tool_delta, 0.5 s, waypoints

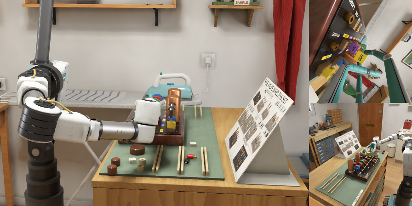R -9 389 1548, 4 21 98, -4 -98 22, 53, tips 0 54 154, 21 7 204, -22 7 205. Base. Camera 527, 0 23 97, 100 -1 0

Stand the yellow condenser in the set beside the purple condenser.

R501476506498499509485t500500500i476496494m523496494 B500500500
